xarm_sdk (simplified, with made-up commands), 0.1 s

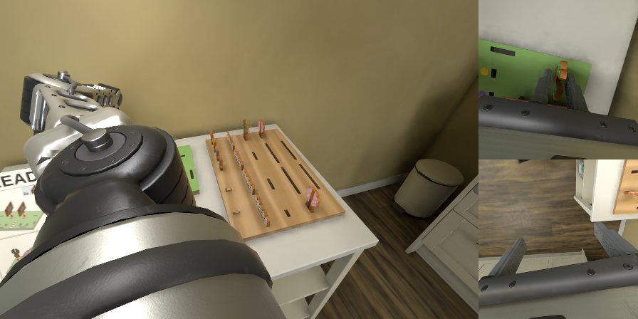R 401 46 347, 0 0 -100, 0 100 0, 110. L -79 785 80, -36 5 -93, 16 99 -1, 24. Base. Head 64 39. Camera 77 77 519, 34 70 -63, 90 -44 0
right.set_servo_cartesian([401.2, 45.6, 347.5, 180.0, 0.0, 180.0])
right.set_gripper_position(850)
left.set_servo_cartesian([-79.2, 785.0, 80.4, -179.4, -21.5, 170.3])
left.set_gripper_position(183)
base.move(0.0, 0.0, 0.0)
head.move(64.1, 38.9)

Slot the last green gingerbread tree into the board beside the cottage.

left.set_servo_cartesian([-79.2, 785.0, 97.4, -179.4, -21.4, 170.3])
base.move(-0.1, 0.0, 0.0)
